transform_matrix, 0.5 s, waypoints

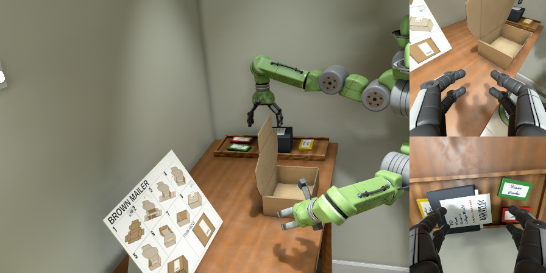R 644 -325 905, 0 0 -100, 100 -3 0, 113, tips 18 -64 146, 18 64 147, -18 64 147, -18 -64 147. L 401 361 893, 52 -63 -57, -77 -64 0, 45, tips 19 31 146, 18 -31 146, -18 -31 146, -18 31 147. Base. Camera 179 1488 1638, 36 -85 -38, -93 -34 -12
right matrix: 0.026 1.000 -0.004 0.644 1.000 -0.026 0.001 -0.325 0.001 -0.004 -1.000 0.905; gripper: 0.113; thumb: 0.018 -0.064 0.146; index: 0.018 0.064 0.147; middle: -0.018 0.064 0.147; ring: -0.018 -0.064 0.147
left matrix: 0.370 -0.768 0.523 0.401 -0.439 -0.641 -0.630 0.361 0.819 0.004 -0.574 0.893; gripper: 0.045; thumb: 0.019 0.031 0.146; index: 0.018 -0.031 0.146; middle: -0.018 -0.031 0.146; ring: -0.018 0.031 0.147
base: 0.000 0.000 0.000

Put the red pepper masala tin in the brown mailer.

right thumb: 0.018 -0.064 0.147; index: 0.018 0.065 0.147; middle: -0.018 0.065 0.147
left index: 0.018 -0.030 0.147; ring: -0.018 0.031 0.146
base: 0.093 -0.037 -0.006
